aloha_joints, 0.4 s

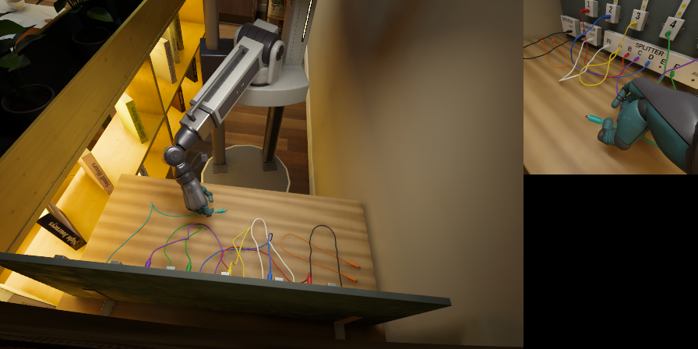R joints 39 72 53 48 -67 -52, 546 -201 49, -4 47 -88, 100 8 0, 8, tips 18 28 104, 18 67 105, 7 36 86, -8 31 78, -18 32 71. Torso joints 705. Base. Camera 1011 -161 899, -57 15 -81, 12 99 9
[0.677, 1.254, 0.053, 0.839, -1.171, -0.900, 0.09, 0.018, 0.028, 0.104, 0.018, 0.067, 0.105, 0.007, 0.036, 0.086, -0.008, 0.031, 0.078, -0.018, 0.032, 0.071, 0.705, 0.000, 0.000, 0.000]

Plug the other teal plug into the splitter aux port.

[0.641, 1.189, 0.058, 0.862, -1.132, -0.959, 0.08, 0.017, 0.028, 0.104, 0.017, 0.067, 0.105, 0.007, 0.035, 0.086, -0.008, 0.030, 0.077, -0.018, 0.032, 0.071, 0.705, 0.000, 0.000, 0.000]
